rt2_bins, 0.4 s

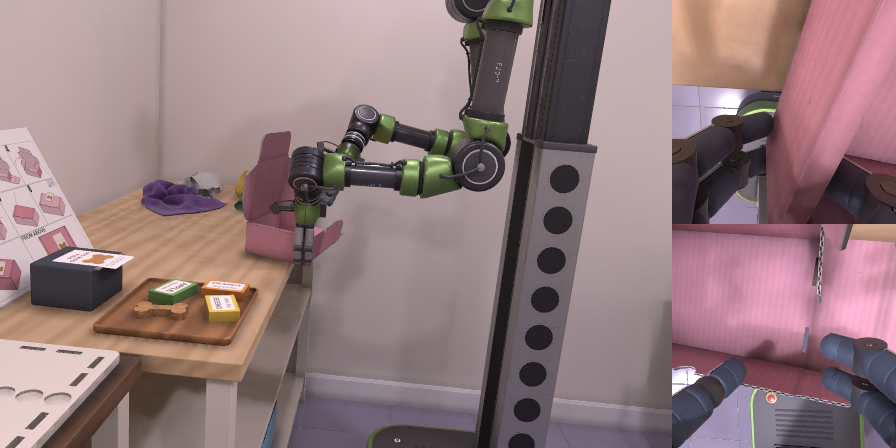R 406 -86 117, 35 18 -92, 4 -98 -18, 46, tips 0 -32 145, 12 31 147, -12 31 147. L 435 127 17, 1 -11 -99, 0 -99 11, 3, tips 0 7 143, 12 -15 147, -12 -10 147. Base. Camera 310 1495 414, 4 -97 -22, -99 -6 8

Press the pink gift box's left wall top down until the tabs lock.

0 113 98 126 62 115 189 149 128 127 128 128 128 128 128 130 128 128 128 128 128 128 128 255 128 128 128 128 128 128 128 128 128 128 128 128
